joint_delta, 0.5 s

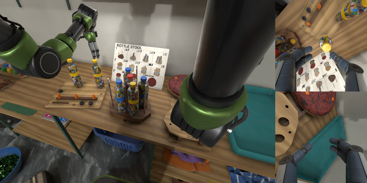R joints 30 9 94 0 -107 -1, 531 -482 217, 52 -30 -80, 69 -40 60, 45, tips 0 -32 146, 12 30 147, -12 30 147. L joints 0 20 90 -27 -81 -138, 631 266 276, 0 -1 -100, 71 70 -1, 46, tips 0 32 145, 12 -31 147, -12 -31 147. Torso joints 816. Base. Camera -35 -180 604, 74 18 -64, 24 -97 0

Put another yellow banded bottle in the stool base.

R500500500500500500501t500500500i500500500m500500500 L515512457496527514501t500500500i500500500m500500500 B500500500
